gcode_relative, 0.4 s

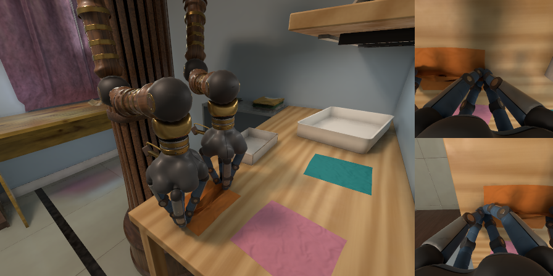R 538 -328 824, 0 -2 -100, 70 72 -1, 0, tips 0 -8 183, 13 -4 181, 1 9 183, -11 0 183. L 533 -154 824, -1 2 -100, -72 69 2, 1, tips 0 8 183, 11 1 184, -2 -13 183, -10 -1 184. Base. Camera 825 -540 1178, -62 68 -40, 75 66 -4

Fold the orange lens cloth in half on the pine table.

T1 G91 G1 X-0.6 Y0.8 Z15.3
T2 G91 G1 X-0.6 Y0.1 Z15.1 A0.0 B0.0 C0.0 S0.1
